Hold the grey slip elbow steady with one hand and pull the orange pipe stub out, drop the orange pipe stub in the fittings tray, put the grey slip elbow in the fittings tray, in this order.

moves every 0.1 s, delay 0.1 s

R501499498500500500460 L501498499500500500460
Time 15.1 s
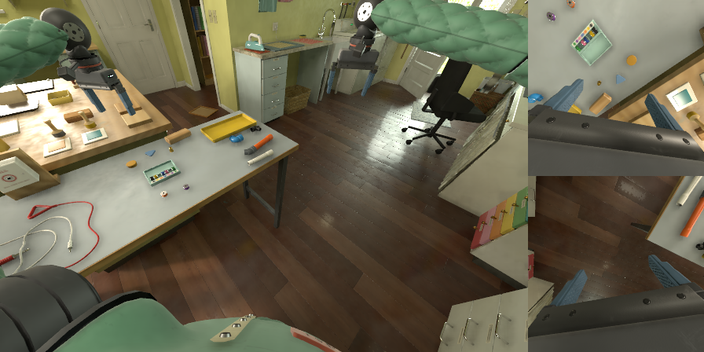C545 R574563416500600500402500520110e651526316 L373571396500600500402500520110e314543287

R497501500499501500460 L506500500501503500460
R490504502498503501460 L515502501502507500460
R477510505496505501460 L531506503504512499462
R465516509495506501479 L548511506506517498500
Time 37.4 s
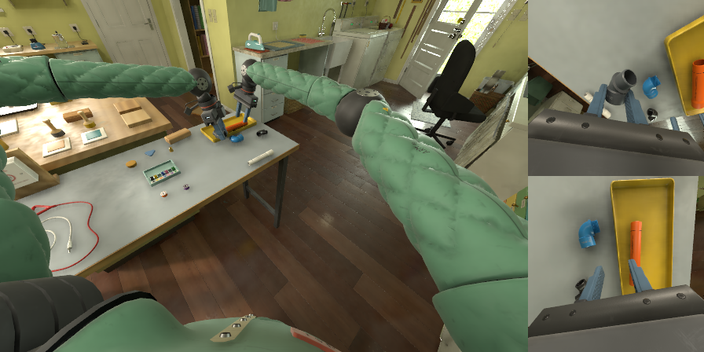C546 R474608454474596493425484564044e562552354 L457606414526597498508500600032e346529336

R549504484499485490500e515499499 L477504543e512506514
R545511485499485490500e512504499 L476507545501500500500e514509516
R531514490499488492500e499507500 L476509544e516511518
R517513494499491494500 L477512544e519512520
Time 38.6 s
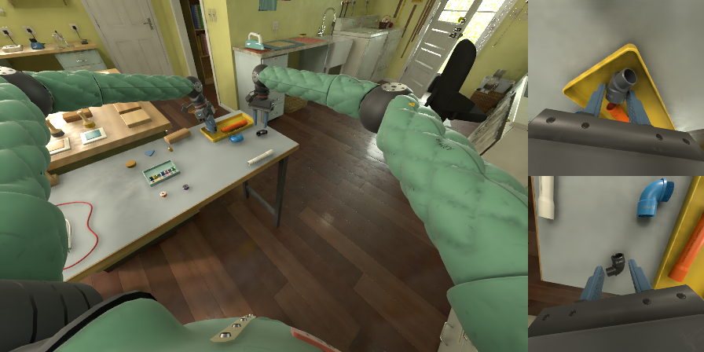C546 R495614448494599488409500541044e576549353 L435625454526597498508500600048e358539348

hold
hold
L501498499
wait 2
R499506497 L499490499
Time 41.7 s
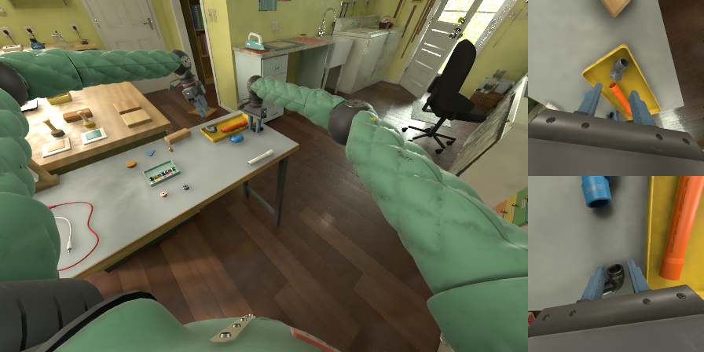C546 R487627457491599489423500563040e558559354 L429601455526597498508499600049e355531344

R503481499e479495500
R505470499
R507462499
R511462497
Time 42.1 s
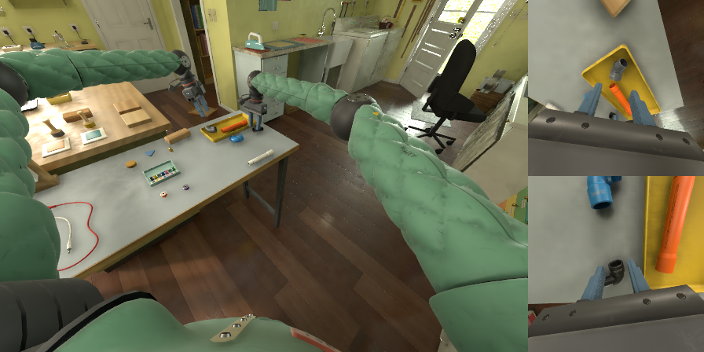C546 R488620457491599490423500563040e559554354 L429601455526597498508500600049e355531343

R513463496
R512474495
R509483494
R506491496
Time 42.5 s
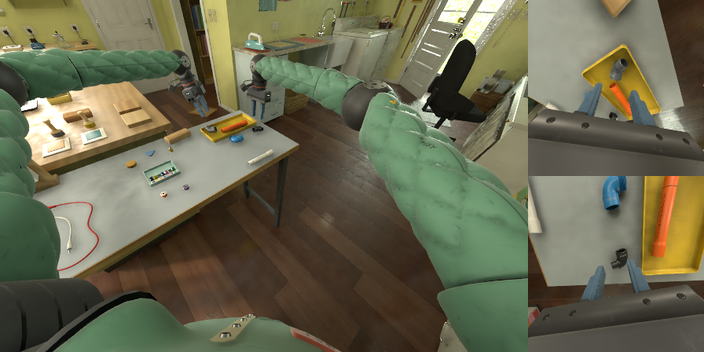C546 R492606457491599490423500563040e565547354 L429601455526597498508499600049e355531344

R502496497
hold
hold
hold
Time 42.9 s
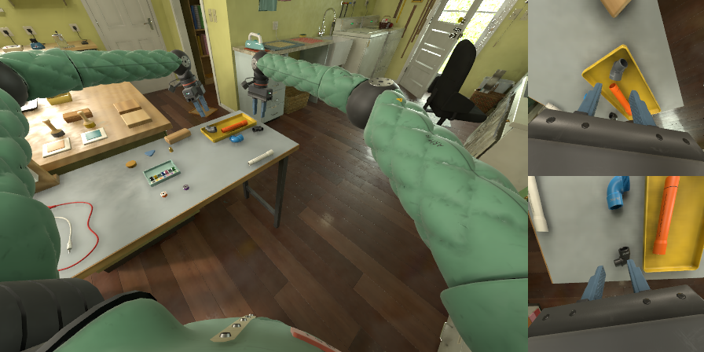C546 R493605456491599490423500563040e567546353 L429601455526597498508499600049e355531344

hold
hold
hold
hold
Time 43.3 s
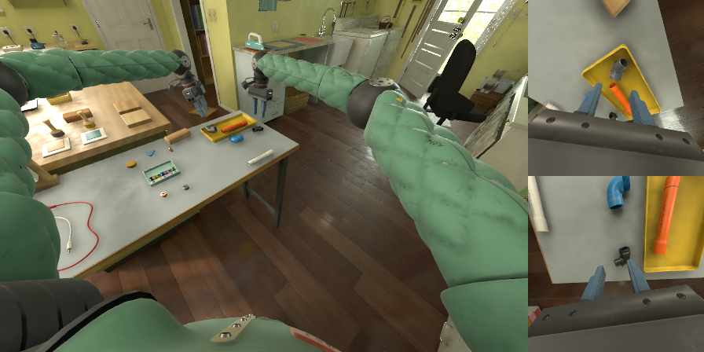C546 R493605456491599489423500563040e567546353 L429601455526597498508499600049e355531344

R501498498
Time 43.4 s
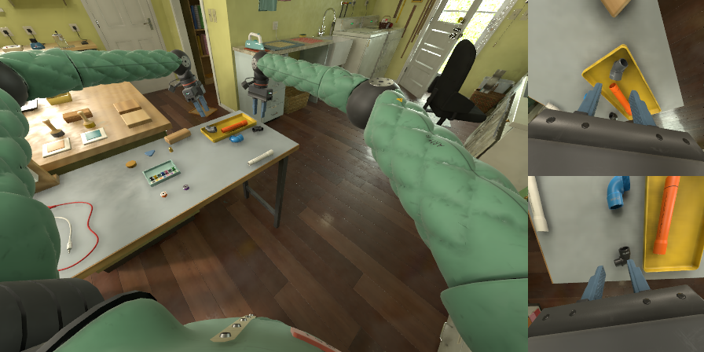C546 R493605456491599489423500563040e567546353 L429601455526597498508499600049e355531344

done
